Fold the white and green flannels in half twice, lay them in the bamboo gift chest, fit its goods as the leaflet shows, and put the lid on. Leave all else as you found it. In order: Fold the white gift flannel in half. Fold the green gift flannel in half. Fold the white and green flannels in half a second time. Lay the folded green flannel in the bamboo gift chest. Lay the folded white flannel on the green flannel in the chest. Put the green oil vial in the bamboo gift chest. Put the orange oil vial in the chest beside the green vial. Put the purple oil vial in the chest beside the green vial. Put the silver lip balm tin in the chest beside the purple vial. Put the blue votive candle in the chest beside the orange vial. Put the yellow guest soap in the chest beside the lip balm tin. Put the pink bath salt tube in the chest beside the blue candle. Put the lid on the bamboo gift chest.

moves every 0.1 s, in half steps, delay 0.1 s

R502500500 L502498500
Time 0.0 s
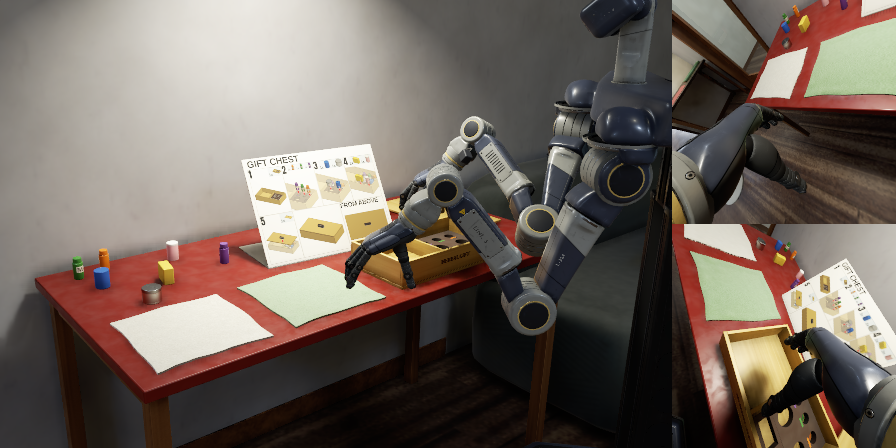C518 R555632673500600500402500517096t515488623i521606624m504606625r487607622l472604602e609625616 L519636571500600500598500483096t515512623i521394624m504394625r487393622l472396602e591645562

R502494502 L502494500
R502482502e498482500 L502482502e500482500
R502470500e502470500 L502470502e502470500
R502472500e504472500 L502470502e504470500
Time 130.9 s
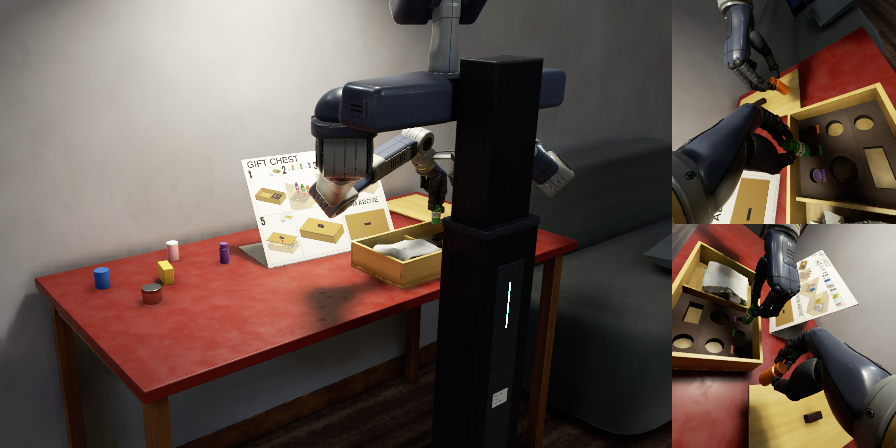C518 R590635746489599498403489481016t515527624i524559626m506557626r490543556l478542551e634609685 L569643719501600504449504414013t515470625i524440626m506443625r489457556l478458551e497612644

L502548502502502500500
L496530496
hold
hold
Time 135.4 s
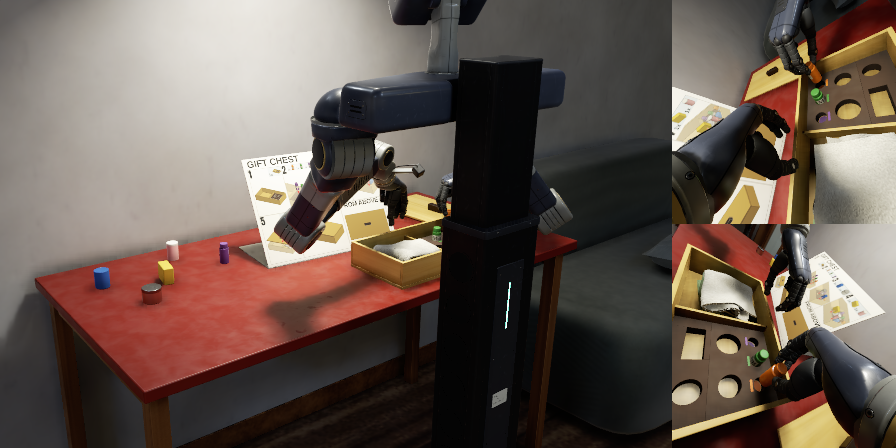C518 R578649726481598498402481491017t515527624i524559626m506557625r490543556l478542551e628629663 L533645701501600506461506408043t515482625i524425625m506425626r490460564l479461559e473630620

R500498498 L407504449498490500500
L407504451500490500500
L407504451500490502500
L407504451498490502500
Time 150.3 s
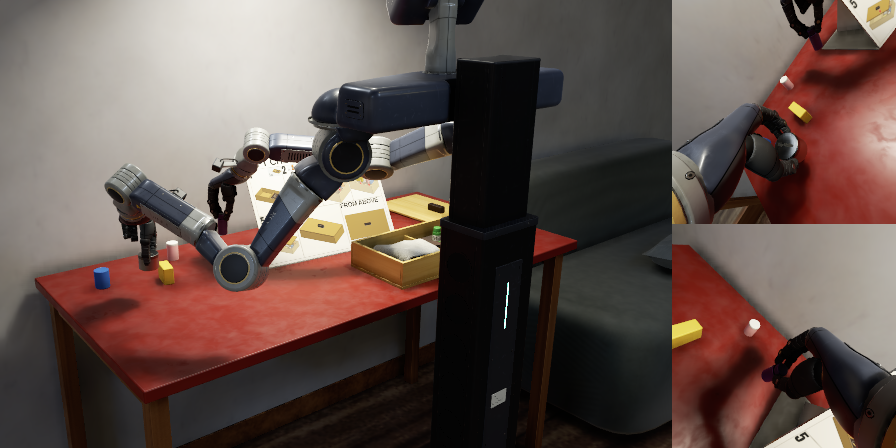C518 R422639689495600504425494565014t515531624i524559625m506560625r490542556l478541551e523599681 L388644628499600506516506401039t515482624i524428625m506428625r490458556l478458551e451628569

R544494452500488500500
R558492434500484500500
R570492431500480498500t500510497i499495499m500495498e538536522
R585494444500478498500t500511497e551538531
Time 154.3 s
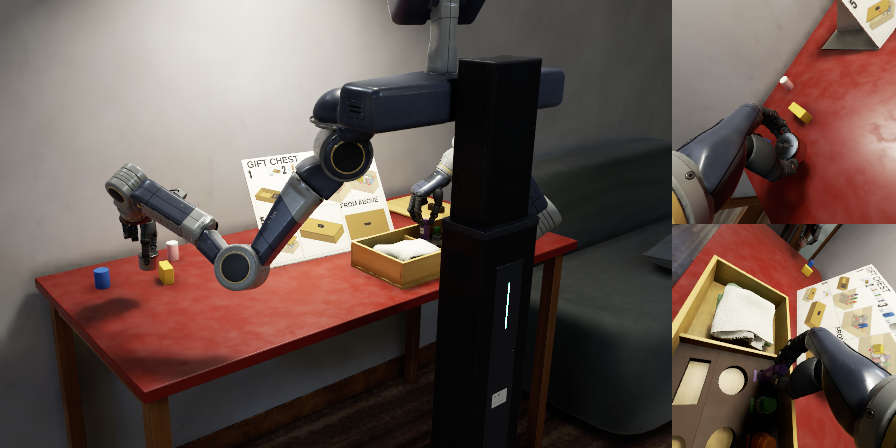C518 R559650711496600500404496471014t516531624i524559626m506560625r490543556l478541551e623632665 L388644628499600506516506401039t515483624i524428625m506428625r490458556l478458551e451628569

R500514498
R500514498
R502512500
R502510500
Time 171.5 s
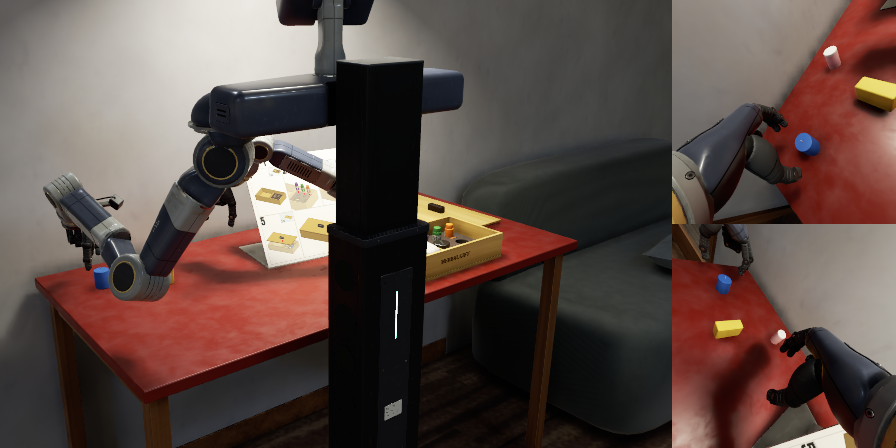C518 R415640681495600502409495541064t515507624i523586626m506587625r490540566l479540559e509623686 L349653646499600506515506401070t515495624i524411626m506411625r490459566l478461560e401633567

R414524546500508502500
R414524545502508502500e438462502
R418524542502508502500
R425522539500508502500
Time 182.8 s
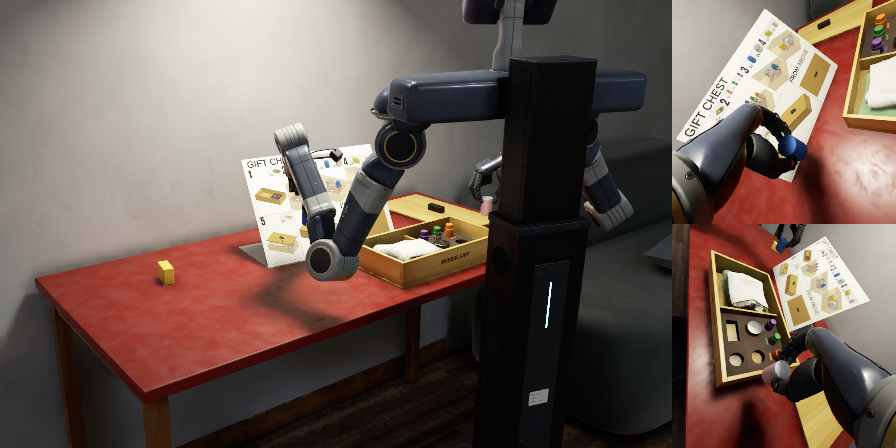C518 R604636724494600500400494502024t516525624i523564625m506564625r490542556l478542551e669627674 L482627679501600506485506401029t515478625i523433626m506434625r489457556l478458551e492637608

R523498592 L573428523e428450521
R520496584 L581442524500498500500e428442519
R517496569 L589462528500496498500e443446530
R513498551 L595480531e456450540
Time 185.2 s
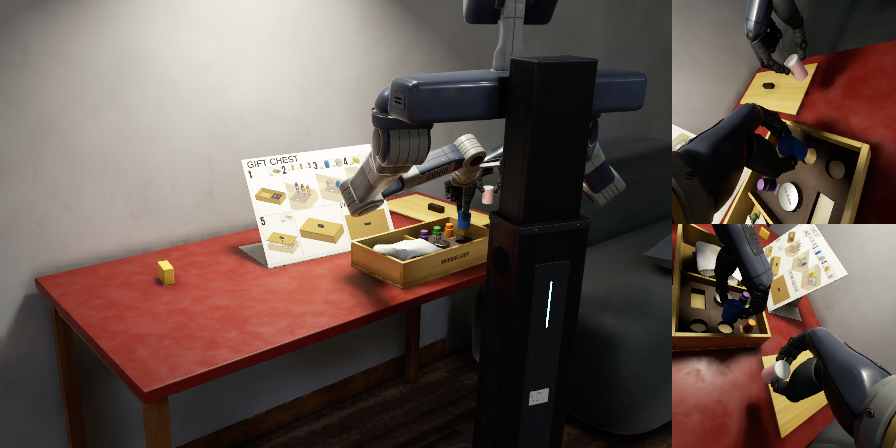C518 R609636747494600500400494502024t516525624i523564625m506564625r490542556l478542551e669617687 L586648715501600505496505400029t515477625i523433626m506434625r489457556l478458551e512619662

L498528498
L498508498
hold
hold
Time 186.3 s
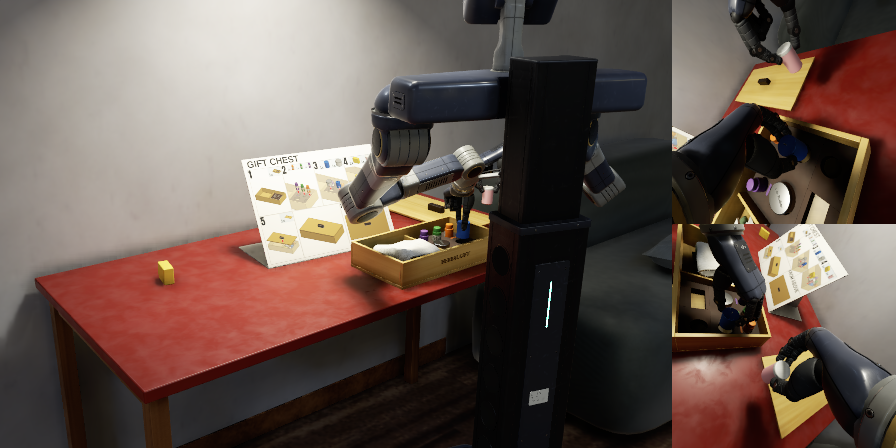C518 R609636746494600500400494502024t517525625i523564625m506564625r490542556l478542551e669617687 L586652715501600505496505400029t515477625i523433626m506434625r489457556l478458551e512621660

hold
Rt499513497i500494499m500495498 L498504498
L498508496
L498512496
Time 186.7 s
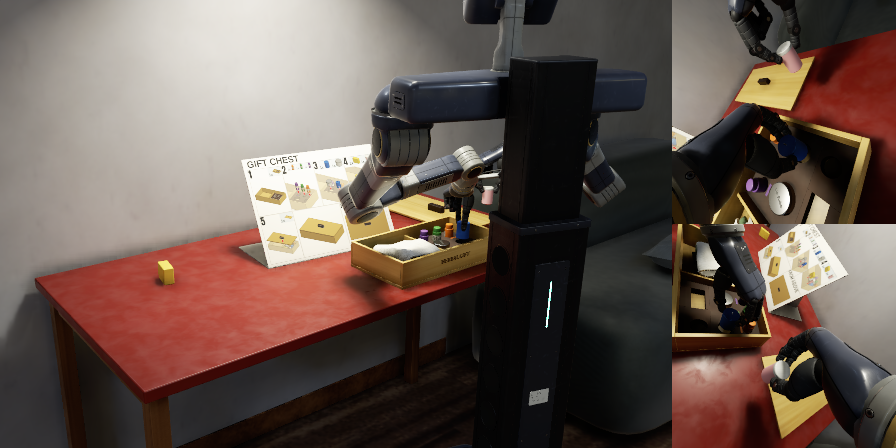C518 R609636746494600500400494502024t516525625i524564626m505564625r490542556l478542551e669617687 L586653715501600505496505400029t515477625i523433626m506434625r489457556l478458551e511621659

L498514498
L498514498
L500514498
L500516498
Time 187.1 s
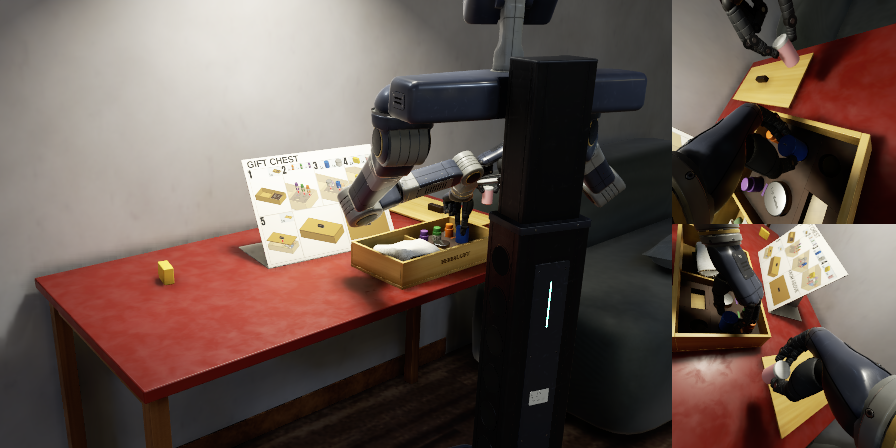C518 R609636746494600500400494502024t516525625i524563626m505564625r490542556l478542551e669617687 L586657715501600505496505400029t515477625i523433626m506434625r489457556l478458551e511623658

L500516496
L498514498
L498512498
L500508498
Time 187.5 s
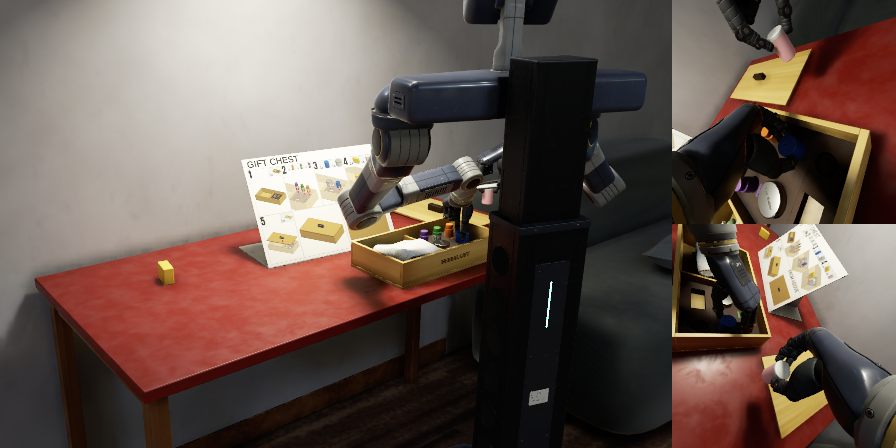C518 R609636746494600500400494502024t516525625i524563626m505564625r490542556l478542551e669617687 L586660715501600505496505400029t515477625i523433626m506434625r489457556l478458551e511624657

hold
hold
R498498498 L500498496t501491498i500505498m500503499
L500496496t500497500i500502500m500501500
L500490498t500501500i500499500m500499500
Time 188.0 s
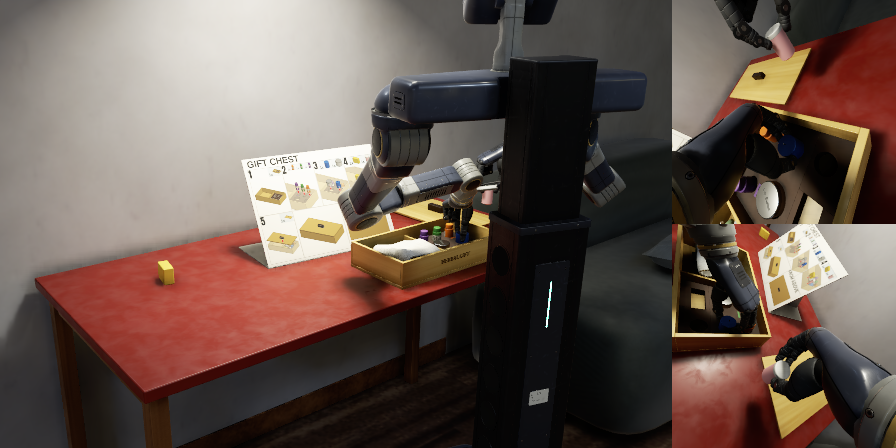C518 R609636746494600500400494502024t516525625i524563626m505564625r490542556l478542551e669617687 L586660715501600505496505400029t515478624i524433626m506434625r489457556l478458551e511624657

L498480498t500502500i499498500m500498500e499488512
L498466498t500503500i499497500m500497500
L498452498t500504500i500496500m500496500
L493440493t500510500i500487500m500487500r500500503l501502502
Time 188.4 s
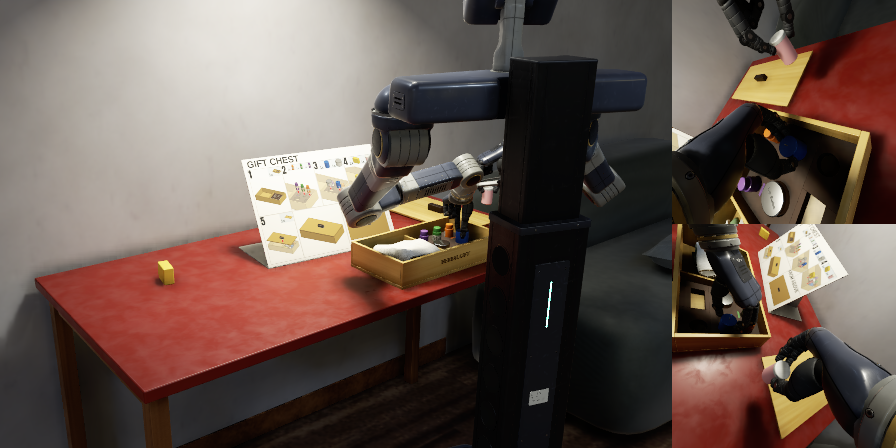C518 R609636747494600500400494502024t516525625i524563626m505564625r490542556l478542551e669617687 L586655715501600505496505400035t515481625i523430626m506431625r489457556l478458551e511621659

L479436490500498500500i500487500m500486500r500501504l501503503
L446456477500496500500r500502507l500501504e463494490
L416480464500494502500r500501504l500501503e438510462
L401496455500492502500r500499504e432522442
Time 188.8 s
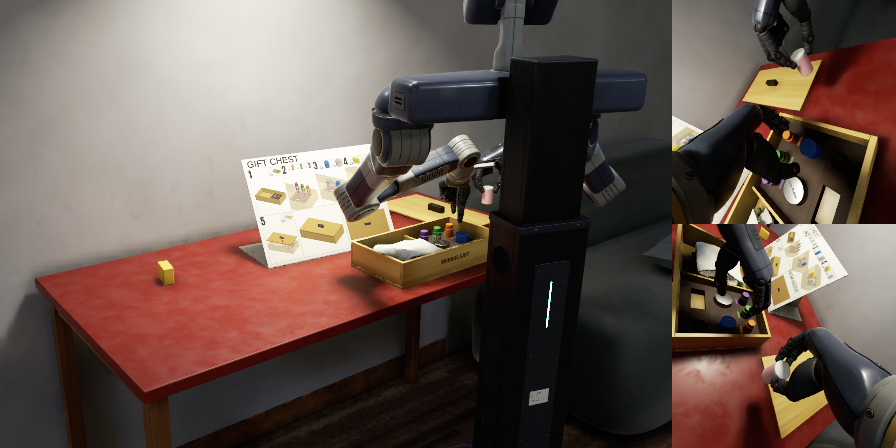C518 R609636747494600500400494502024t516525625i524563626m505564625r490542556l478542551e669617687 L580644712501600506498506400057t514489625i523417626m506418625r490459560l478461554e507620659

L399500456500492500500r500500502l501500502e433524430
L401500457498492500500r500500502l501500502e436522424
L403500457498492500500e442518417
L403500455498492502500r500500501l500500502e445514411
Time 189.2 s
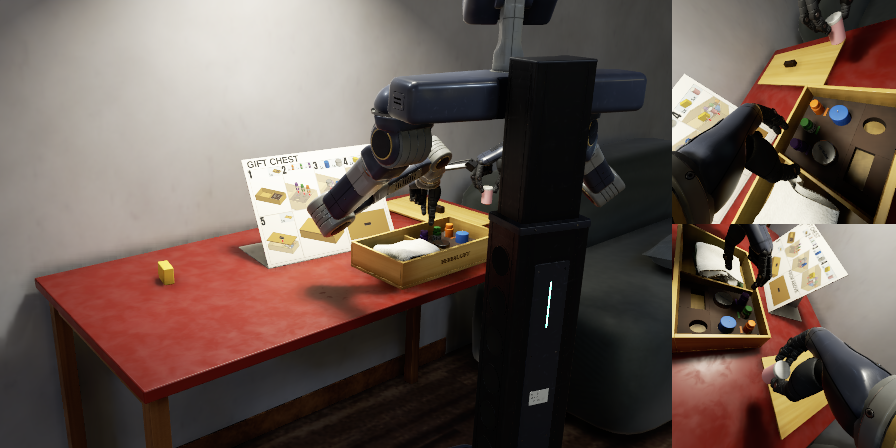C518 R609636746494600500400494502024t516525625i524563626m505564625r490542556l478542551e669617687 L555644702501600506504506400059t514490625i523416626m506417625r490459564l479461557e489626639

L401500455500492502500r500501501e450508402
L401500457500492500500l500500502e456502396
L401500457498492500500r500501501e462496393
L401500457498492502500l501500501e466488395
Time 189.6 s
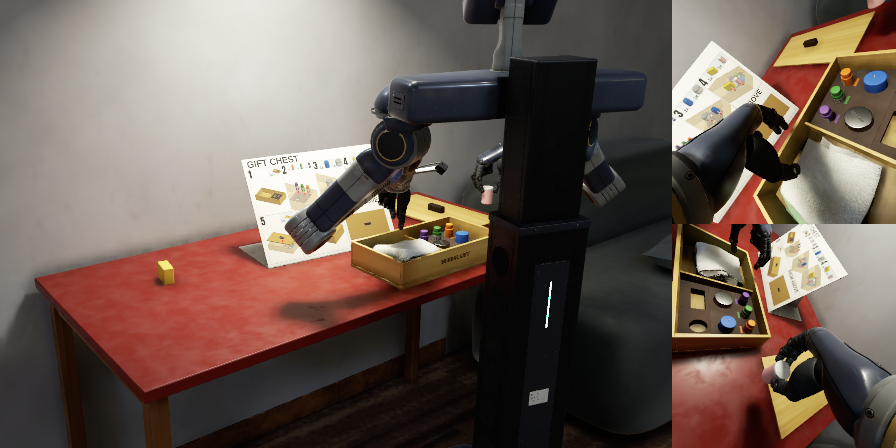C518 R609636746494600500400494502024t516525625i524563626m505564625r490542556l478542551e669617687 L534644693500600506511506401059t514490625i523416626m506417625r490460565l478461559e479627616

L401500457500492502500e473482390
Rt499512497i498494498m501494498 L401500457500492500500e483476387
L401500457498492500500
L399500457498492500500
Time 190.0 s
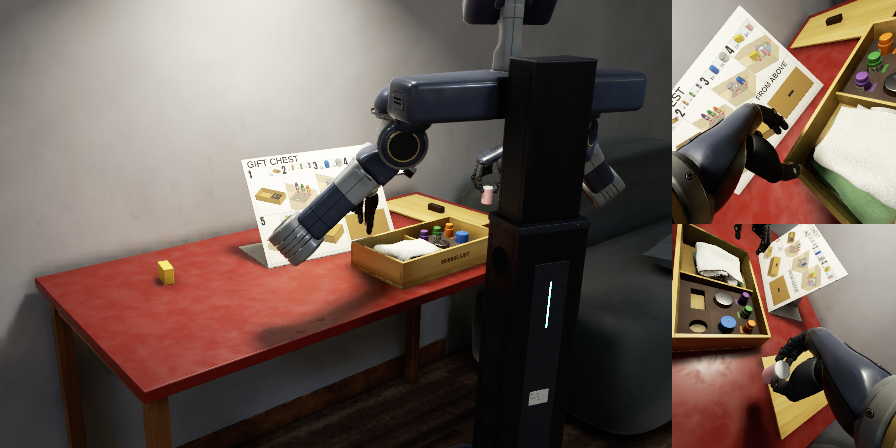C518 R609636746494600500400494502024t516525625i524563626m506564625r490542556l478542551e669617687 L512644684499600506516506402059t514490625i523416626m506417625r490460566l479461560e475622591

L400500461500492500500
L398502468500492502500
L397504472500492502500e504464437
L397504476500492500500
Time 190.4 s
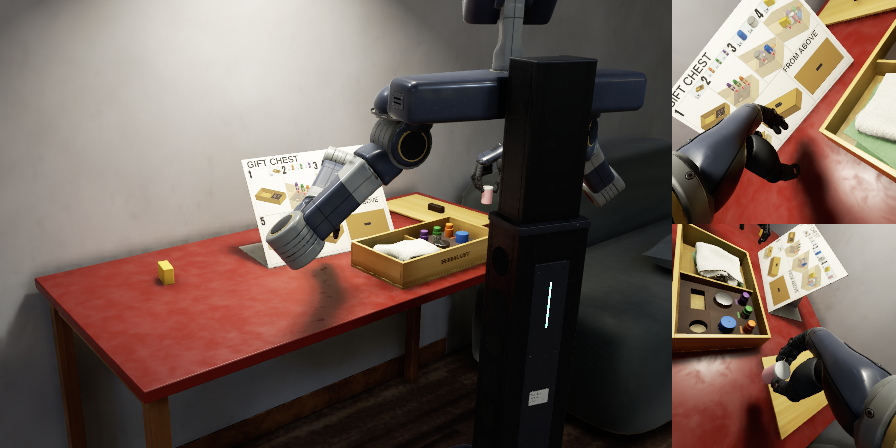C518 R609636746494600500400494502024t515524624i523563625m507564625r490542556l478542551e669617687 L489644676498600506522506403059t514490625i523416626m506417625r490460566l479461560e477614572

L395504478500492500500
L396504480500492500500
L396504480500492500500
L398506480500492500500e495482490
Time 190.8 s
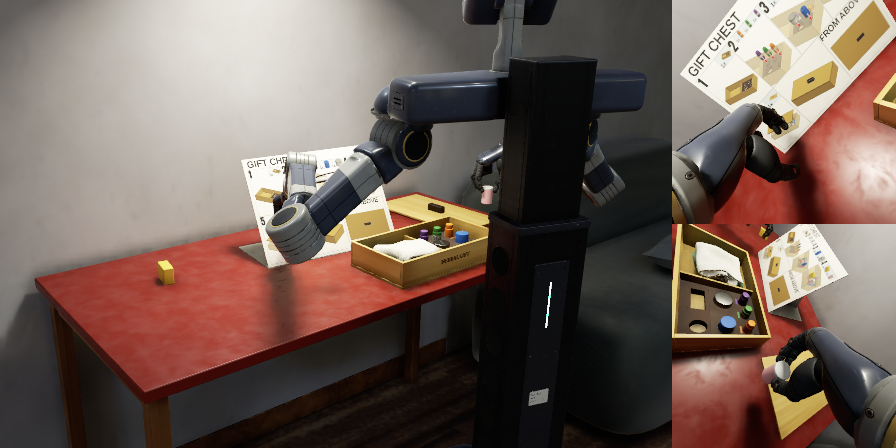C518 R609636746494600500400494502024t515524624i523563625m507564625r490542556l478542551e669617687 L466645672499600505528505404059t514490625i523416626m506417625r490460566l479461560e477609566

L398506480500492502500e491480495
L398504480502492502500e490484501
L398504480502492500500e487488507
L398506480500492500500e481488516
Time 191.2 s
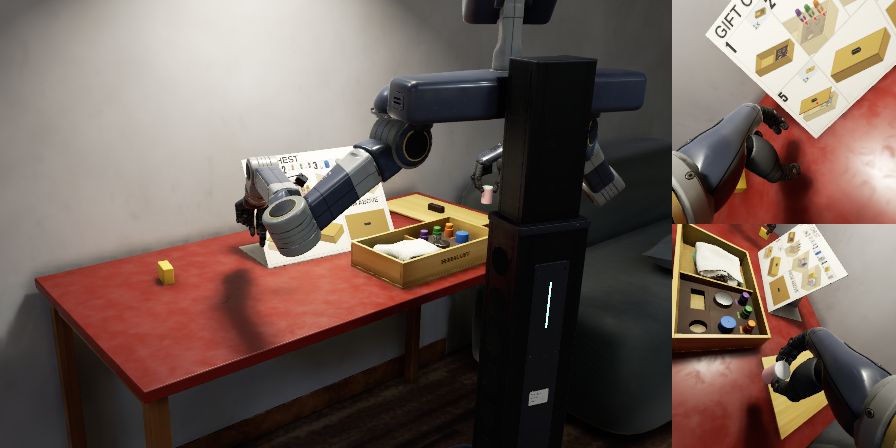C518 R609636746494600500400494502024t515524624i523563625m507564625r490542556l478542551e669617687 L445647668498600506533506406059t514490625i523416626m506417625r490460566l479461560e475606566

L398504482500492502500e480488520
Rt501513497 L398504482500490502500e478490526
L398506480500490502500e477490530
L398506480500492502500e475490537
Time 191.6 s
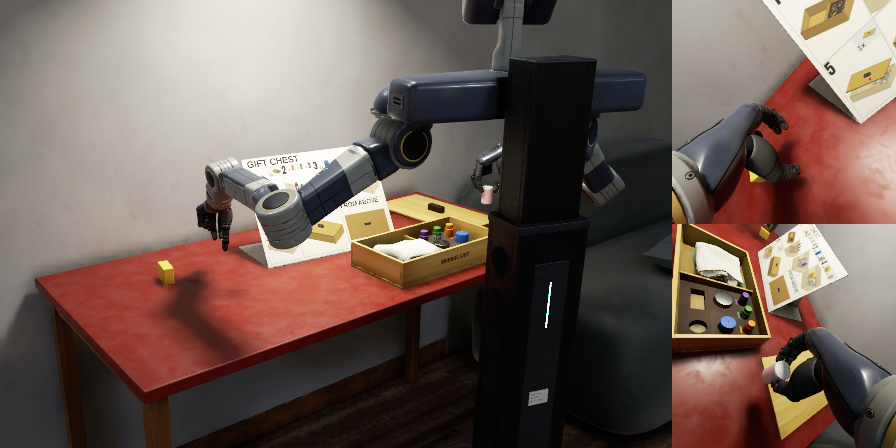C518 R608636746494600500400494502024t515524625i523563625m507564625r490542556l478542551e669617687 L422648664498600505539506408059t514490625i523416626m506417625r490460566l479461560e471603570

L400504480500492500500e474490543
L404504481500492500500e474488547
L412506482500494502500e475486549
L436516486500496502500
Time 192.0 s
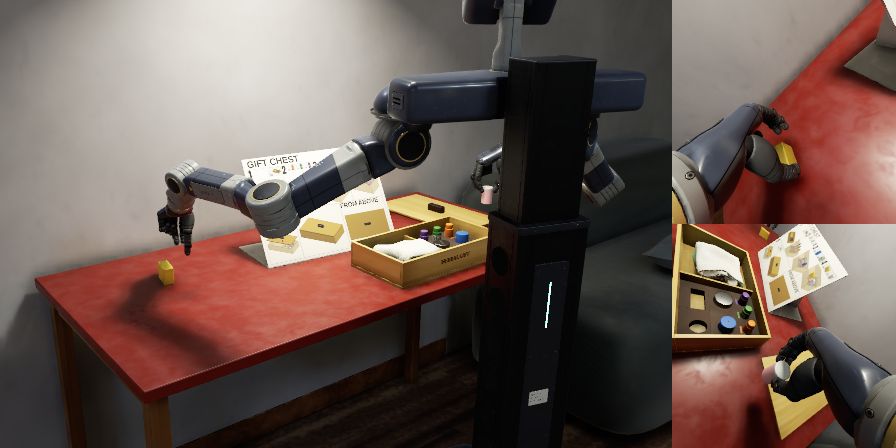C518 R608636746494600500400494502024t515524625i523563625m507564625r490542556l478542551e669617687 L397650660498600505545506411059t514490625i523416626m506417625r490460566l479461560e464600582

L461522492500496502500
L483516496
L498504496
hold
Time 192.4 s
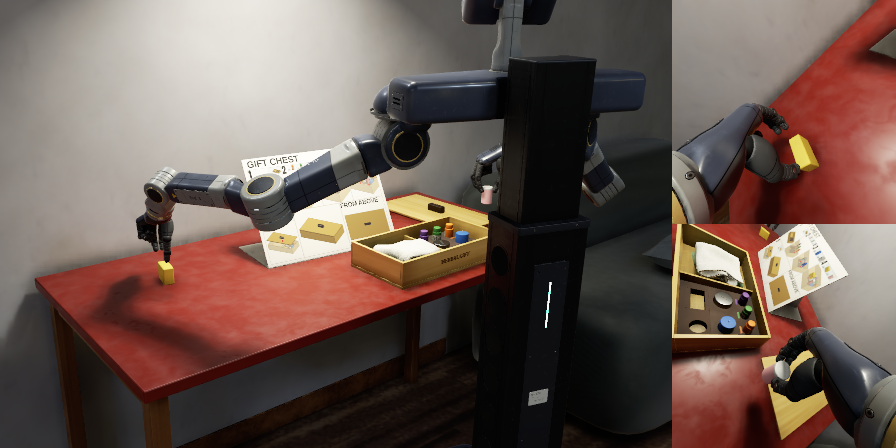C518 R608636746494600500400494502024t515524625i523563625m507564625r490542556l478542551e669617687 L389654658498600506547506412059t514490625i523416626m506417625r490460566l479461560e463600586

hold
hold
hold
L504498500
hold
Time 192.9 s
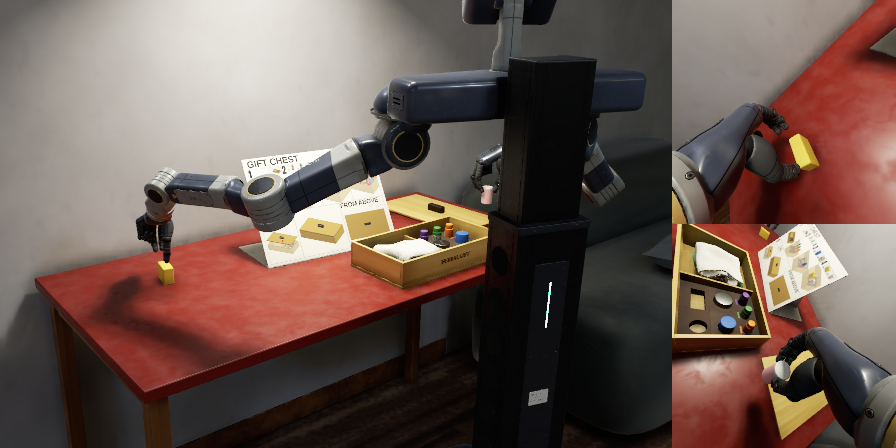C518 R608636746494600500400494502024t515524625i523563625m507564625r490542556l478542551e669617687 L389654658497600505547506412059t514490625i523416626m506417625r490460566l479461560e463600586

hold
hold
Rt502513497i499495499 L504510500t501509500i501491500m500490500
L504524500500498500500t501512500i501488500m500488500
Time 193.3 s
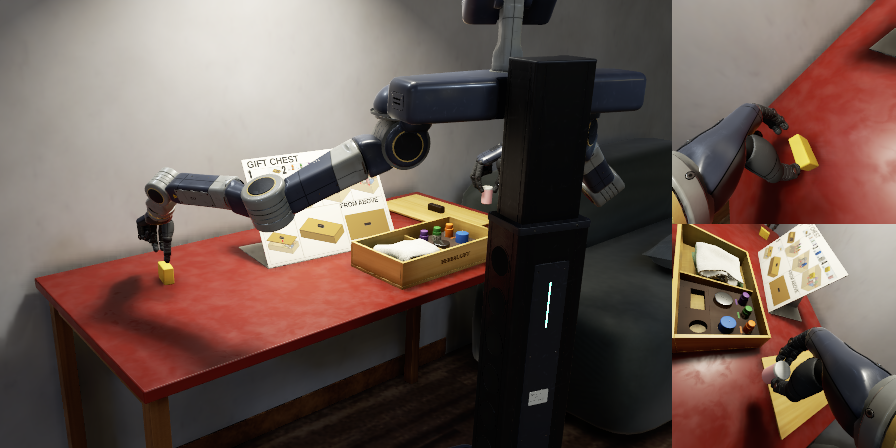C518 R608636746494600500400494502024t515524625i523563625m507564625r490542556l478542551e669617687 L389654658497600505547506412059t514490625i523416626m506416625r490460566l479461560e463600586

L504530500
L502530500i500496499
L502524500
L502518500
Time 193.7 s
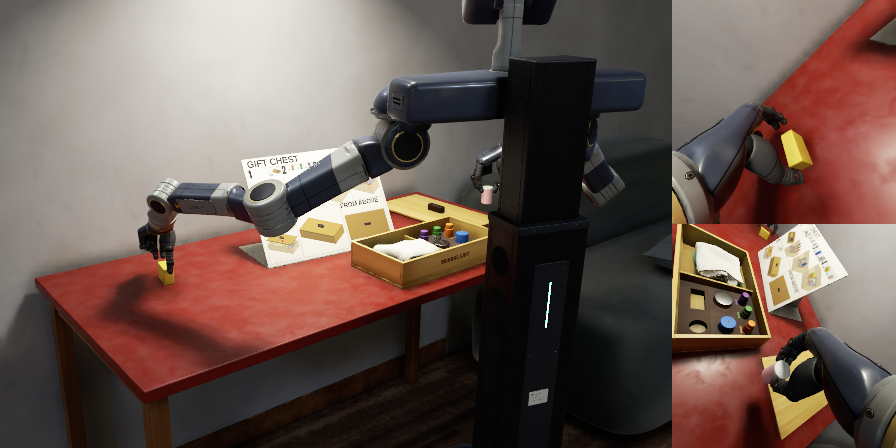C518 R608636746494600500400494502024t517525624i523564626m507564625r490542556l478542551e669617687 L390661659498600505547506412082t515502625i524405625m506405625r490460566l479461560e464604588

L502510498
L502504498
L502502498
hold
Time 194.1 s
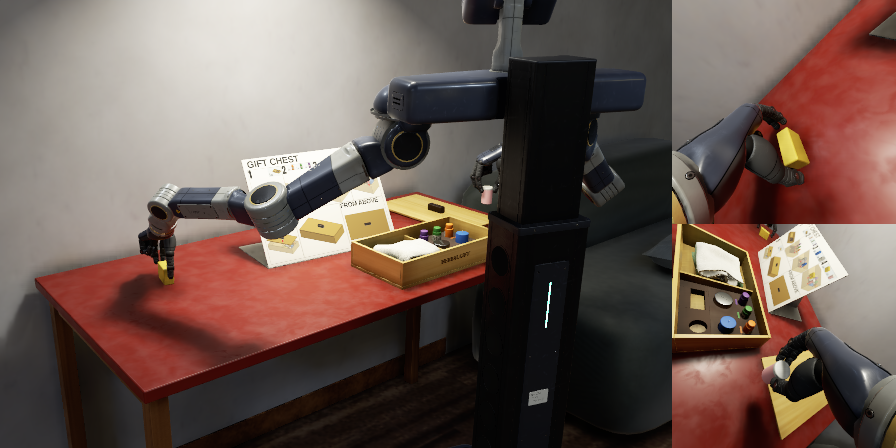C518 R608636746494600500400494502024t517525624i523564626m507564625r490542556l478542551e669617687 L390663658497600505547506412082t515502625i524405625m506405625r490460566l479461560e464605588

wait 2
Lt500492500i500509500m500508500
L502500498t500489500i500513500m500512500
Lt500489500i500513500m500512500
Lt499490500i500505500m500511500
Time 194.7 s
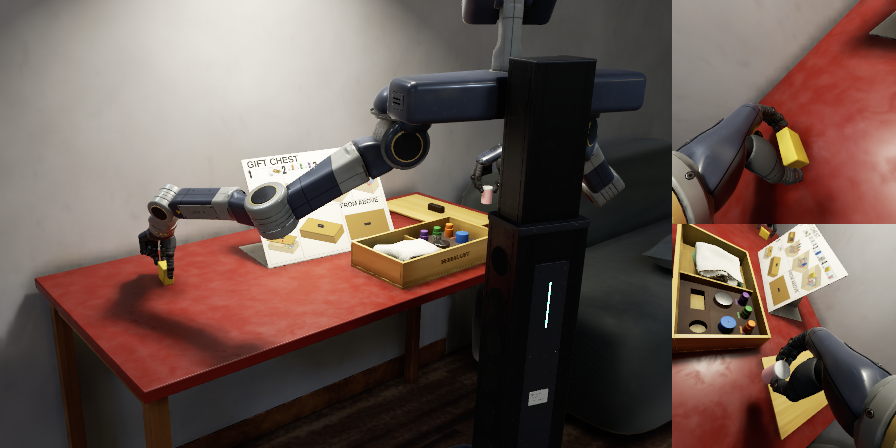C518 R608636746494600500400494502024t517525624i523564626m507564625r490542556l478542551e669617687 L390664658497600505547506412065t516494625i524415625m506414625r490460566l479461560e464605588

Rt499513497 L502498500t499492500i500505500m500505500
Lt500501500i500501500m500500499
Lt501497500i500503500m500502499r500500499l500500499
Lt501492500i499504500m500504499r500500497l500500497
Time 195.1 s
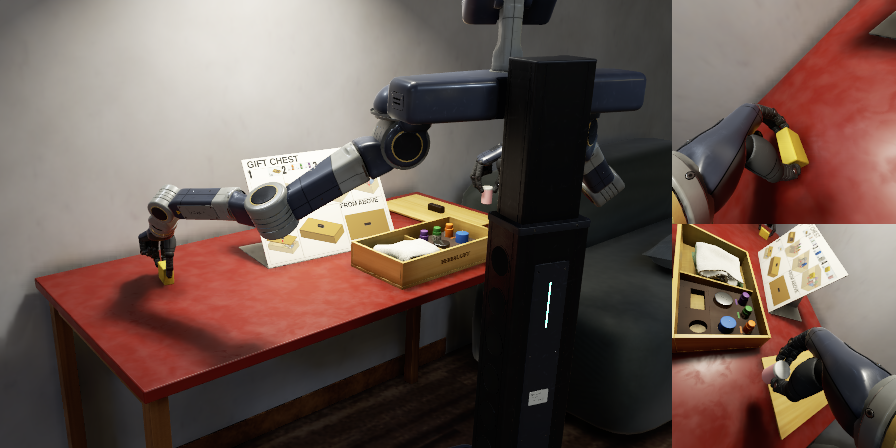C518 R608636746494600500400494502024t516525624i523564626m507564626r490542556l478542551e669617687 L390664658497600505547506412058t515491625i524419625m506418625r490460566l479461560e464605588

L502494498t501489499i499505499m500505499l501500497
L502490498r500500497
L502484498t501489499i500506499m500506499r500500497l501499497
L502474500t500488499i500507500m500507499
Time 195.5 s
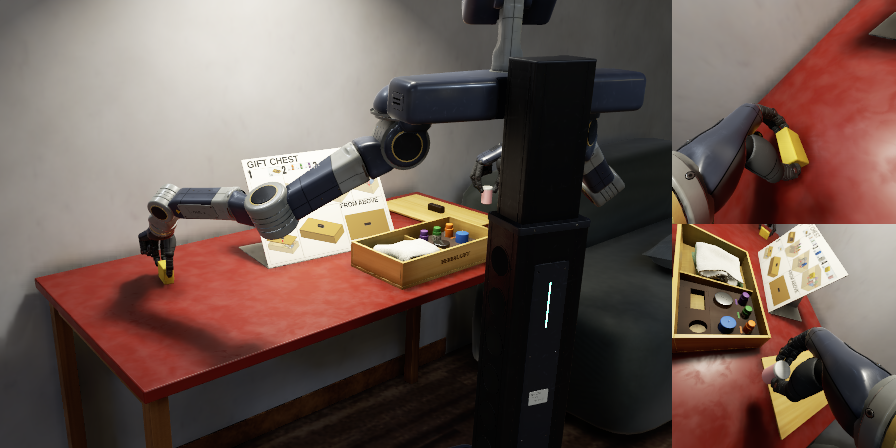C518 R608636746494600500400494502024t516525624i523564626m507564626r490542556l478542551e669617687 L390663658497600505547506412056t516490624i523419625m506419625r490460563l479461557e464605588

L502458500r500500497e493478489
L502446500r500499497l500500498
L502438498
L502436498r500499497l500500498
